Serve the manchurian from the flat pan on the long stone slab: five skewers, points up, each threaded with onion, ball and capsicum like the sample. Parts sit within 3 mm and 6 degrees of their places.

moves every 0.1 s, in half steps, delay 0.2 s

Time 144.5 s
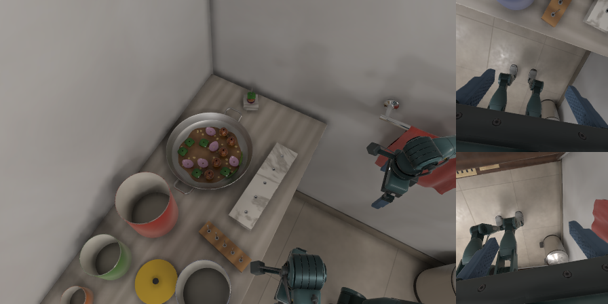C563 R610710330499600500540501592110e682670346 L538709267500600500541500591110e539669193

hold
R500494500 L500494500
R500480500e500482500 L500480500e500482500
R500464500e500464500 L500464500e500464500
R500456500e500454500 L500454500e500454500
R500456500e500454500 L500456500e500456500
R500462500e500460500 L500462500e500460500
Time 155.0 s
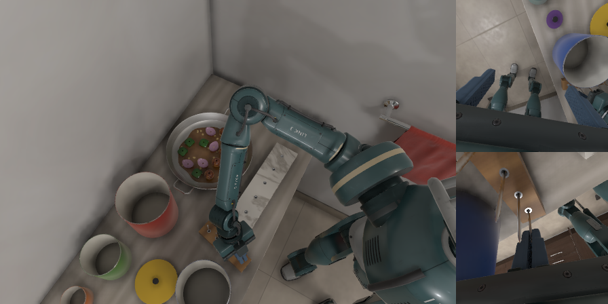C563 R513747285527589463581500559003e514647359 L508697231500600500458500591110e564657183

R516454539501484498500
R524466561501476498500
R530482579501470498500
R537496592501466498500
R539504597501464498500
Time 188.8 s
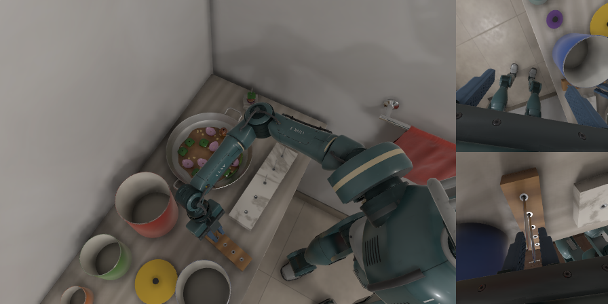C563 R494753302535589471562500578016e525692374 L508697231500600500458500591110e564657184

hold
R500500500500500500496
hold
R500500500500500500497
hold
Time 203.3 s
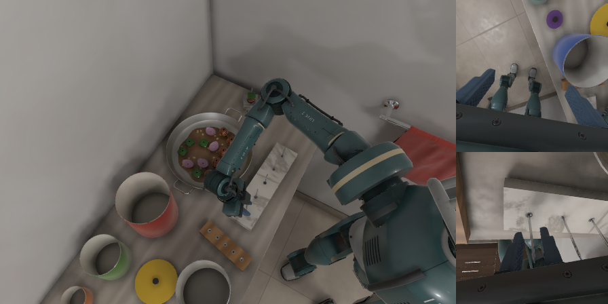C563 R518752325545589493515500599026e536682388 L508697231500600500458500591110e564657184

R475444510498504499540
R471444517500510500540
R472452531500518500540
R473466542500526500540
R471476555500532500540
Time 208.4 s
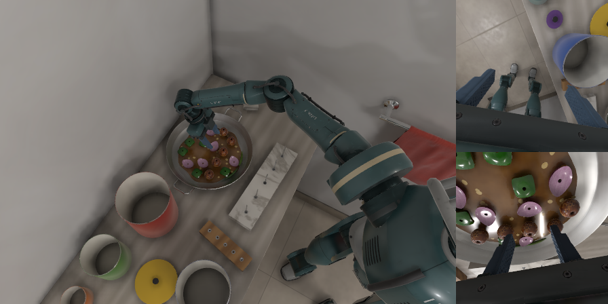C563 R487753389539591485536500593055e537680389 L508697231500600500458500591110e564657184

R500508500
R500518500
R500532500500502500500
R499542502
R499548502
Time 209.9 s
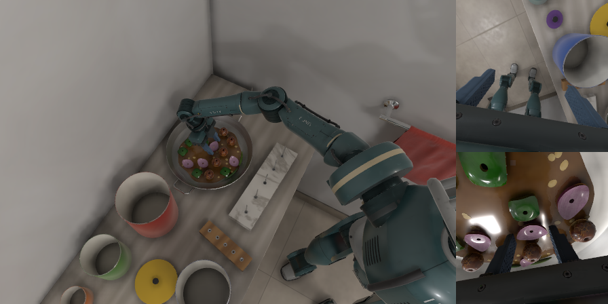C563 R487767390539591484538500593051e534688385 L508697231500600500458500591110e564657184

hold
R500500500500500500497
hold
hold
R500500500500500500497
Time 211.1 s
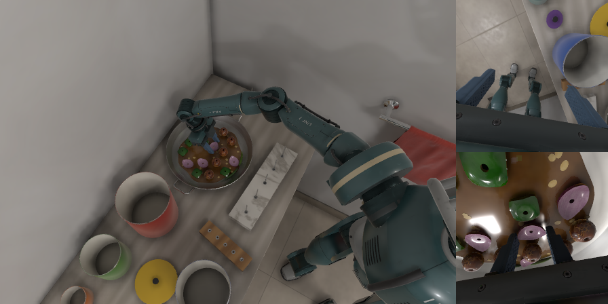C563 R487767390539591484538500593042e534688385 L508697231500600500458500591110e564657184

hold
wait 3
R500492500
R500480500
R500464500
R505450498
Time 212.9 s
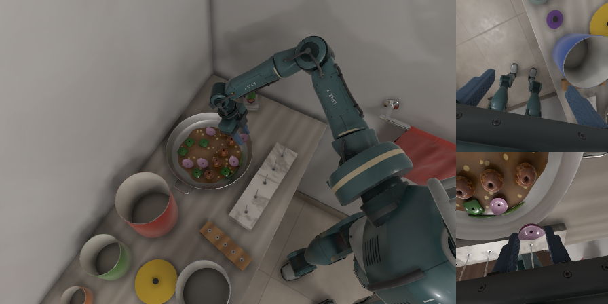C563 R519743387537591481547500588039e559647397 L508697231500600500458500591110e564657184

R589474490498508499500
R575476492498508499500
R554482495
R535490497500502500500
R519496498500502500500
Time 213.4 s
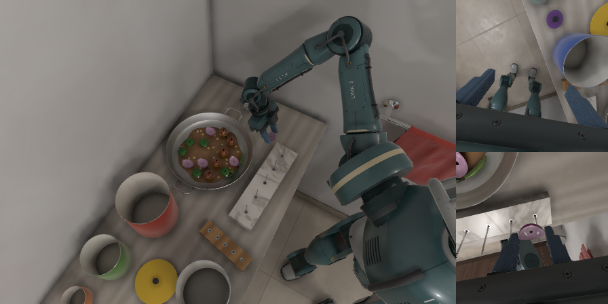C563 R541736385536591478553500585039e574633394 L508697231500600500458500591110e564657184

hold
hold
hold
R504500495
R513500491
R524500483
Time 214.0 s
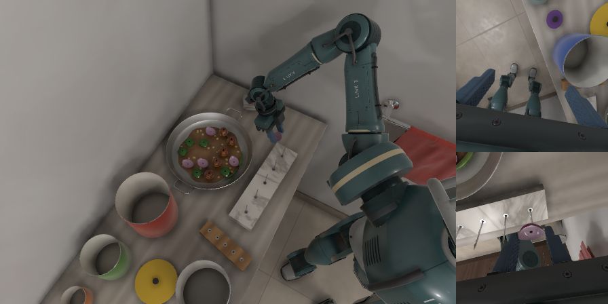C563 R543736384536591477553500585039e575631393 L508697231500600500458500591110e564657184

R531502477
R531506477
R524512483
R516522490
R506530496
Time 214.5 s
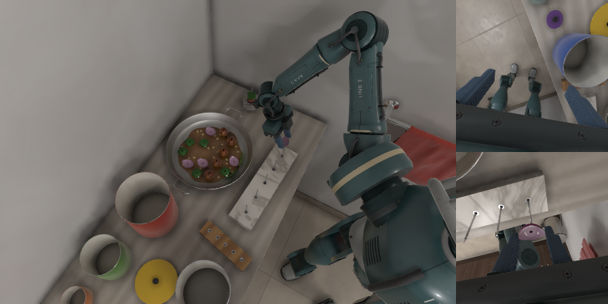C563 R550738379536591478553500585039e578628392 L508697231500600500458500591110e564657184

R503540499
R500550500
R500560500
R500562500
R500556500
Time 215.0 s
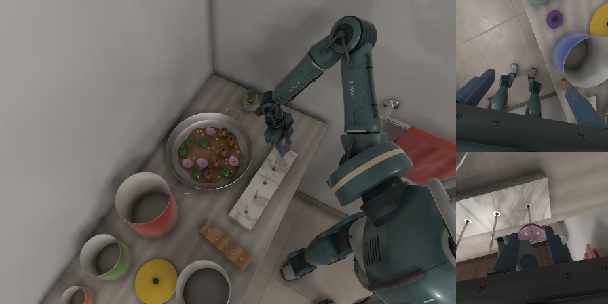C563 R551751379536591477553500584039e571635395 L508697231500600500458500591110e564657184

R500546500
R500530500
R500516500
hold
R500502500
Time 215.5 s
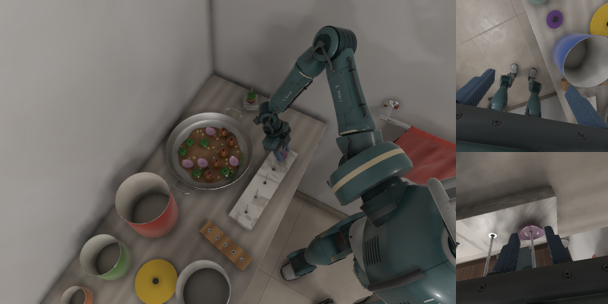C563 R551760378536591477554500584039e565643397 L508697231500600500458500591110e564657183

hold
hold
R500500500501500498512
hold
hold
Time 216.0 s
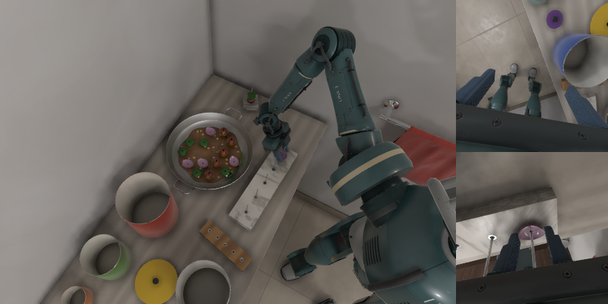C563 R551761379536591477554500584039e565643397 L508697231500600500458500591110e564657184

hold
R500498500
R495492502
R488484505
R480470513
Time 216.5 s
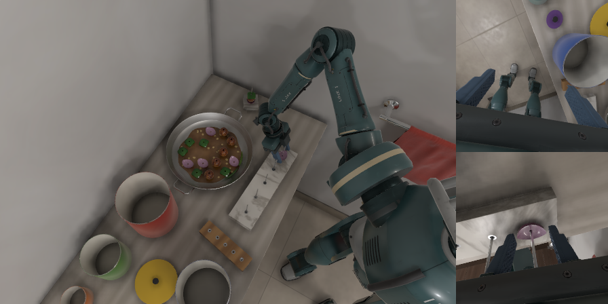C563 R551760379536590478554499584051e565643397 L508697231500600500458500591110e564657184

R471458517
R463450520
R459452520500504500497
R449464517500510500500
R439478510500516500500
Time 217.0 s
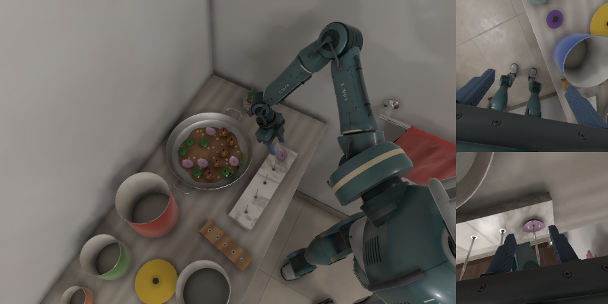C563 R541748384536591477555499583048e569639396 L508697231500600500458500591110e564657184

R427496504500524500497
R419512498500532500500
R413520495500536500497
R413520495500536500500
R413520495501536503500
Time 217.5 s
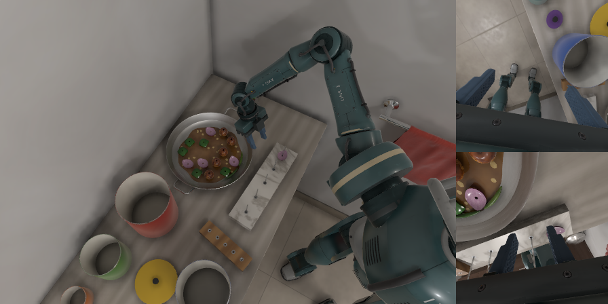C563 R523748384530590469573499568042e562647398 L508697231500600500458500591110e564657184

R412520497501536503500
R417518497502532501500
R428516498502528501500
R448512497502522501500
R466508497499514502500
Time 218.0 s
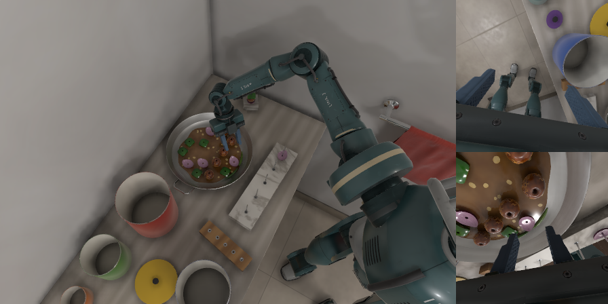C563 R501753383519590462590499543042e552659397 L508697231500600500458500591110e564657183

R485504499499506502500
R496500500
hold
R500500500
hold
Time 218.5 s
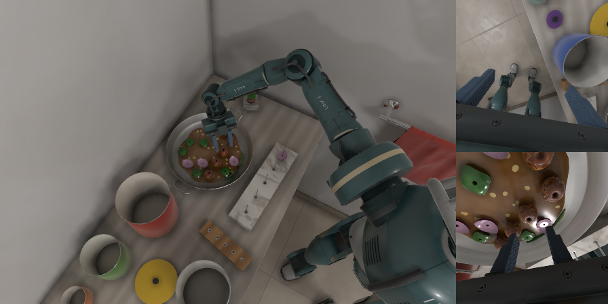C563 R496754382516590460593500537042e550662397 L508697231500600500458500591110e564657183

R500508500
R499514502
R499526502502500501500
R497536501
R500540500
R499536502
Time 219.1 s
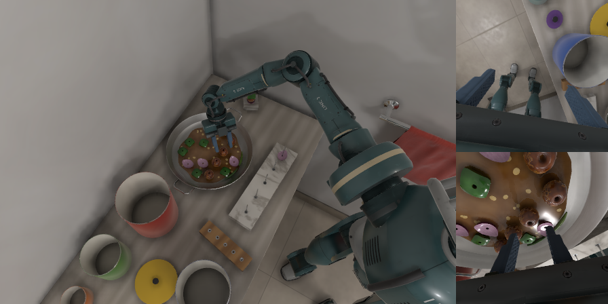C563 R496758382516591461593500537042e548665396 L508697231500600500458500591110e564657184

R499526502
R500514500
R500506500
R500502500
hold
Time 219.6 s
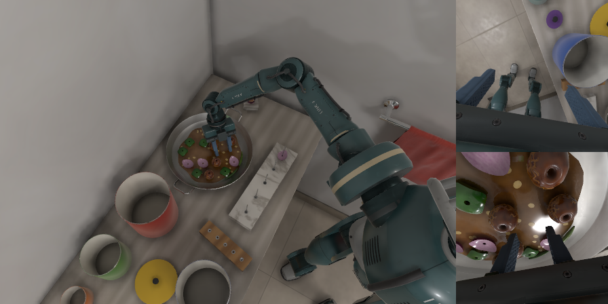C563 R496765383516591461593500537042e546669395 L508697231500600500458500591110e564657184

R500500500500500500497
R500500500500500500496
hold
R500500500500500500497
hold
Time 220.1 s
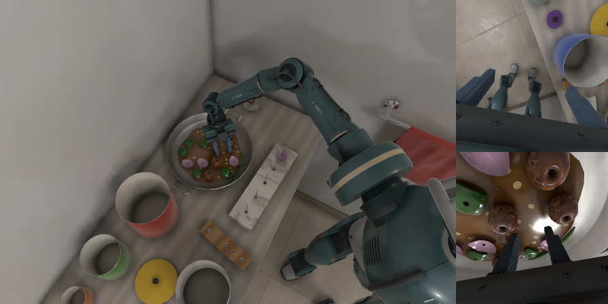C563 R496765383516591461593500537038e546669395 L508697231500600500458500591110e564657184

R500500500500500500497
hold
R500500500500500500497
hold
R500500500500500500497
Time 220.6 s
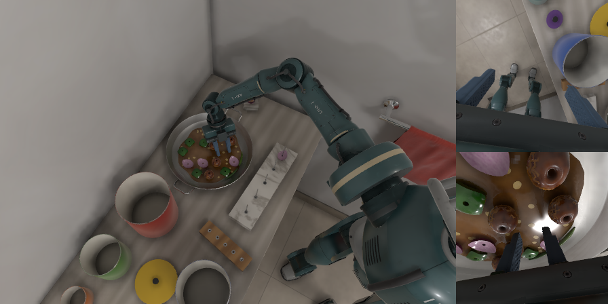C563 R496765383516591461593500537029e546669395 L508697231500600500458500591110e564657184

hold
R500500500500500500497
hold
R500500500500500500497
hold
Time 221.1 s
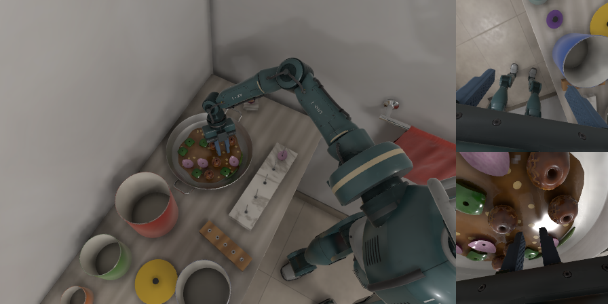C563 R496765382516591461593500537023e546669395 L508697231500600500458500591110e564657184

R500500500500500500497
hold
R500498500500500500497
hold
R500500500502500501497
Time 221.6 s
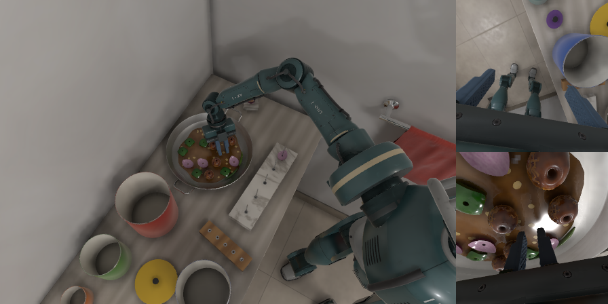C563 R496765382516591461593500537014e546669395 L508697231500600500458500591110e564657184

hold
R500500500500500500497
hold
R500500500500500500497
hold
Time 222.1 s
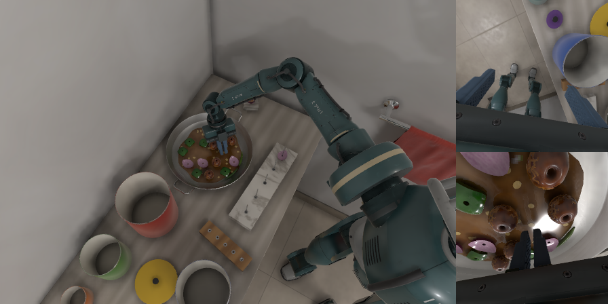C563 R496765383515591461593500537003e547668395 L508697231500600500458500591110e564657184

hold
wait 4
R498490499500500500540
R497480501500500500540
R490468506500500500540
R480460513498500499500
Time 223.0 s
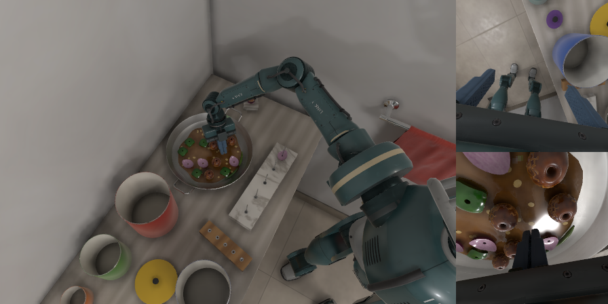C563 R495763383515591461593500537010e547667396 L508697231500600500458500591110e564657184

R467460522
R461468525
R464480523
R474490516
R488496507
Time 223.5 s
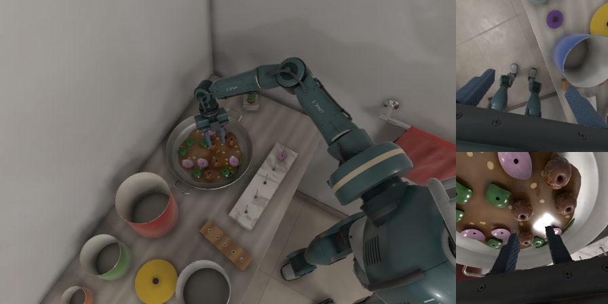C563 R488754388515591461593500537041e545670394 L508697231500600500458500591110e564657184

R496498503
hold
hold
R500508500
R500516500
R500528500
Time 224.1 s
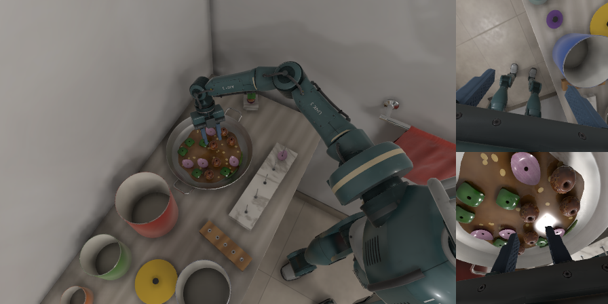C563 R486754389516591461593500537041e544672394 L508697231500600500458500591110e564657184

R501536503
R502540501
R502536501
R500526500
R499516502
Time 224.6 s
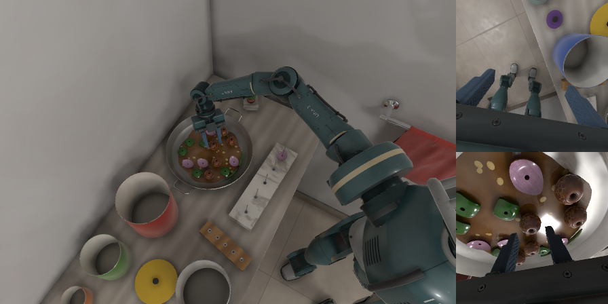C563 R486762389516590460593500537041e541677392 L508697231500600500458500591110e564657184

hold
hold
hold
R500500500500500500497
R500500500500500500496
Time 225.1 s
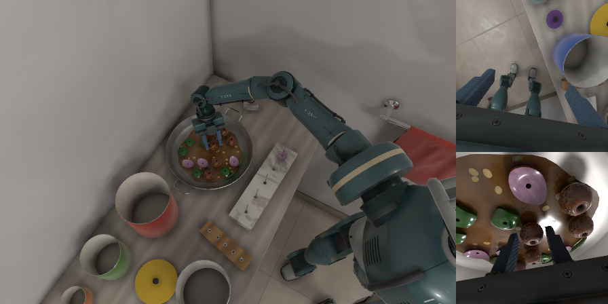C563 R486765389515591460593500536041e541678391 L508697231500600500458500591110e564657184

hold
R500500500500500500497
hold
R500500500500500500497
hold
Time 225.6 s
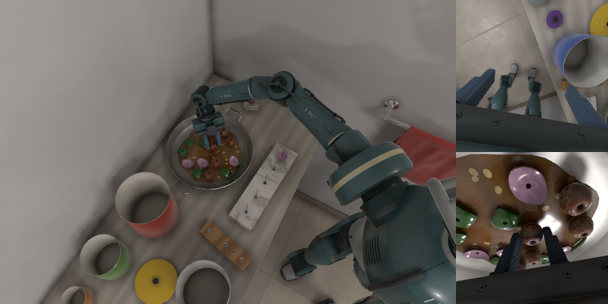C563 R486765389515591460593500536034e541678391 L508697231500600500458500591110e564657184

hold
R500500500500500500497
hold
R500500500500500500496
R500500500500500500509
hold
R500500500500500500497
R500500500500500500509
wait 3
R500492500
R500480500
R501464498
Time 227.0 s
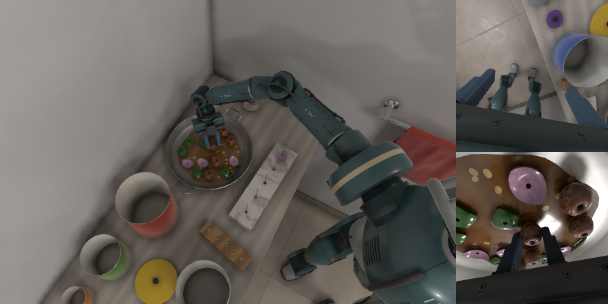C563 R486765389516591460593500536031e541678391 L508697231500600500458500591110e564657184

R505452498
R517444497500496500500
R533444496498490499500
R557454492498482499500
R578462491498476499500e549434518
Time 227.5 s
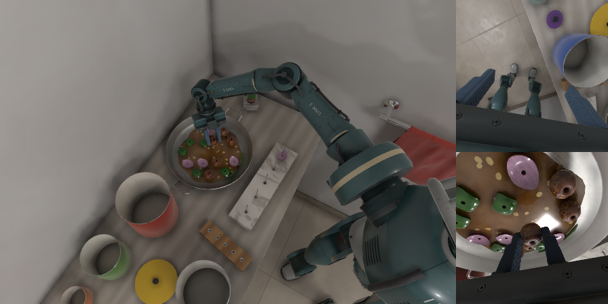C563 R489753389516591461592500539031e546668395 L508697231500600500458500591110e564657184

R592468490498470499500
R597470490498470499500
R599470489499468497500
R597470488498468499500
R597470490500468500500
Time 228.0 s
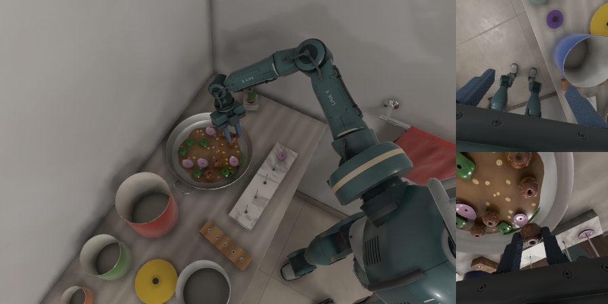C563 R511744387525591466580500560031e561649398 L508697231500600500458500591110e564657184

R597470490500470500500
R589472490499472497500
R576476491499476497500
R556482494498482499500
R536488495500488500500
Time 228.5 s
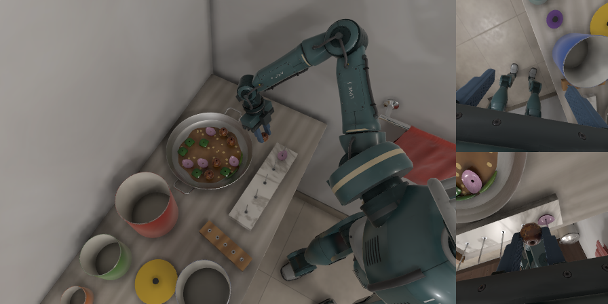C563 R536736384534591475560500580031e575634395 L508697231500600500458500591110e564657184

R516494499500494500500
hold
R500502500
hold
hold
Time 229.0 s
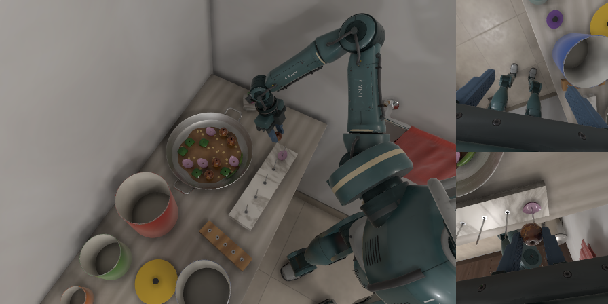C563 R543734383535591477554500584031e578632394 L508697231500600500458500591110e564657184

R506500496
R513500491
R525502486
R534504481
R531508482500498500500
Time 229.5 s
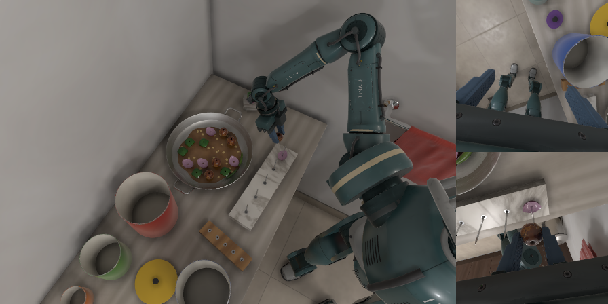C563 R545734382535591477554500584031e579631393 L508697231500600500458500591110e564657184

R525512486
R516520490
R506528496
R503540499501500498500
R500548500
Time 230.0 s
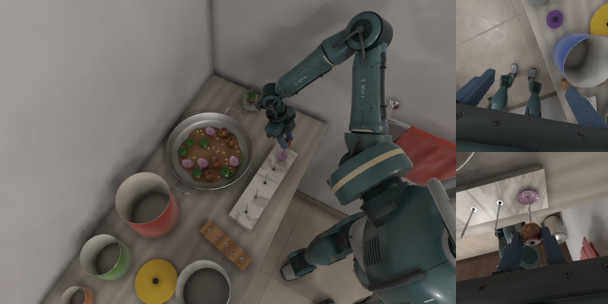C563 R551739378536591477553500585031e580630393 L508697231500600500458500591110e564657184

R502556501
R501560503
R500554500
R500544500
R502530501
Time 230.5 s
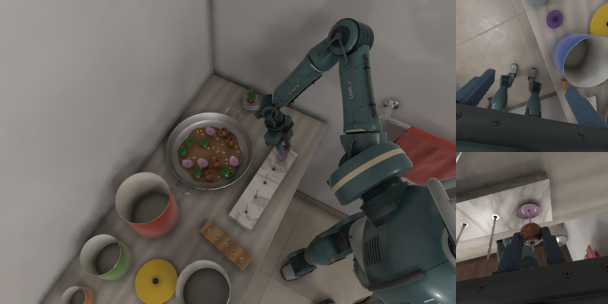C563 R552752378536590477553500585031e571639397 L508697231500600500458500591110e564657184

R500516500
hold
R500502500
hold
hold
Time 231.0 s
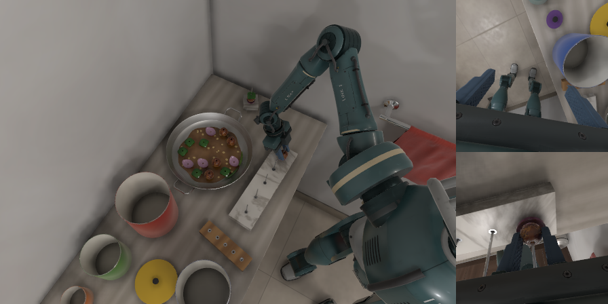C563 R552758378536591478553500585031e568642398 L508697231500600500458500591110e564657184

R500500500500500500510
R500500500500500500508
hold
hold
R500498500
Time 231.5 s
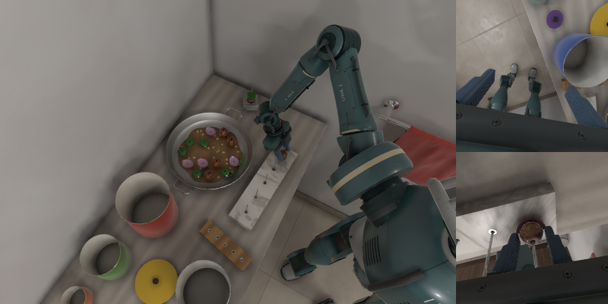C563 R552758378536591478553500585039e568642398 L508697231500600500458500591110e564657184

R496492503
R489484508
R478470514
R469458518
R463452522
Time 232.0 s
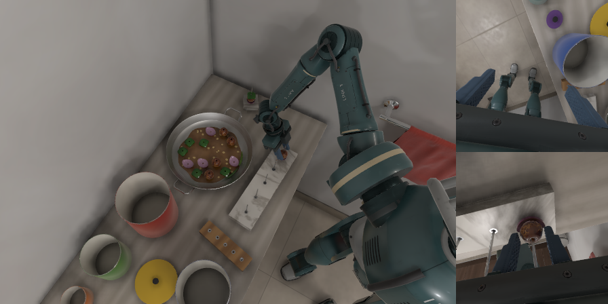C563 R550756379536590478553500585039e570641397 L508697231500600500458500591110e564657184

R458452522499504502503e518494500
R455460520499512502500
R453474515500520500500
R449492508500526500500
R445504507500532500500
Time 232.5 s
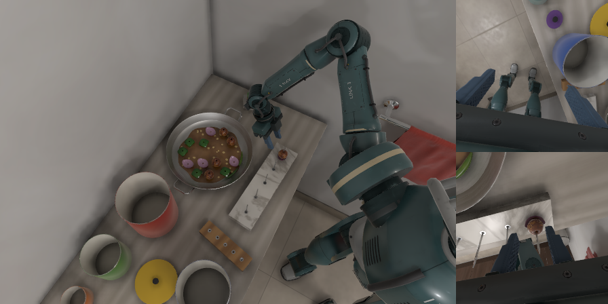C563 R539744385534591475558500581042e572639397 L508697231500600500458500591110e564657184

R444508506500536500500
R444508506500538500500
R442508505500538500500
R442510505502538501500
R442510505502536501500
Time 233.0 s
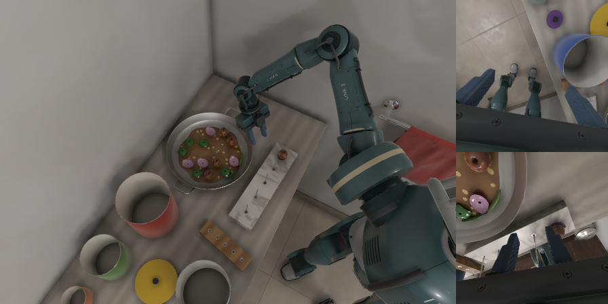C563 R523745386524590465583500556042e567645398 L508697231500600500458500591110e564657183

R444508506500536500500
R443508508499538502500
R443508508501538503500
R442508505502536501500
R442508505502536501500
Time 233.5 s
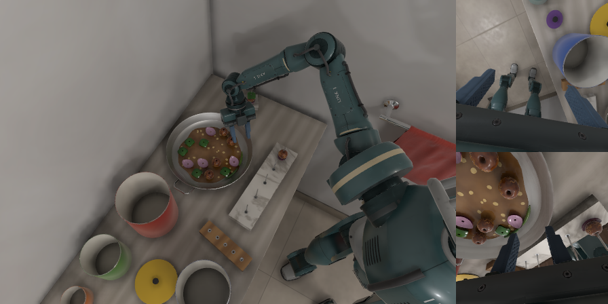C563 R509747388512590459596500528042e561651399 L508697231500600500458500591110e564657183

R443510508502538501500
R442508509499538502500
R443508508499536502500
R441508507502536501500
R441508507502538501500
